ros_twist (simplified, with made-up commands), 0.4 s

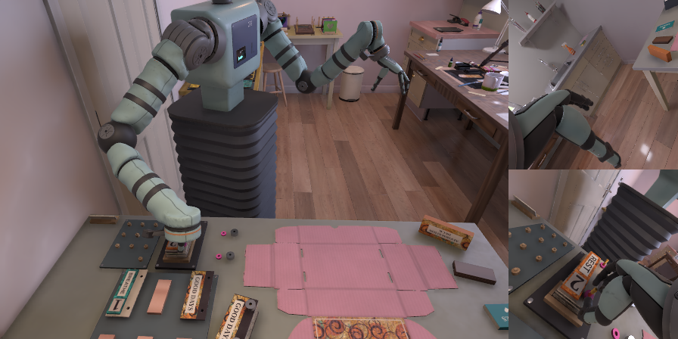R 96 -508 873, -20 -7 -98, -34 94 0, 14, tips 14 20 91, 14 58 92, 6 37 62. L 525 183 1116, 0 0 -100, -100 0 0, 81, tips 13 10 103, 18 -89 104, 3 -90 105. Base. Camera 525 -971 1519, -34 75 -57, 92 40 -3

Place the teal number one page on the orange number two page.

right_twist: {linear: {x: -0.032, y: -0.091, z: 0.106}, angular: {x: 0.00, y: -0.13, z: -0.82}}
right_gripper: {position: 0.014}
right_thumb: {thumb_x: 0.000, thumb_y: 0.000, thumb_z: 0.000}
right_index: {index_x: 0.000, index_y: 0.000, index_z: 0.000}
right_middle: {middle_x: 0.000, middle_y: 0.000, middle_z: 0.000}
left_twist: {linear: {x: 0.000, y: 0.000, z: 0.000}, angular: {x: 0.00, y: 0.00, z: 0.00}}
left_gripper: {position: 0.081}
left_thumb: {thumb_x: 0.000, thumb_y: 0.000, thumb_z: 0.000}
left_index: {index_x: 0.000, index_y: 0.000, index_z: 0.000}
left_middle: {middle_x: 0.000, middle_y: 0.000, middle_z: 0.000}
cmd_vel: {linear: {x: 0.000, y: 0.000}, angular: {z: 0.000}}
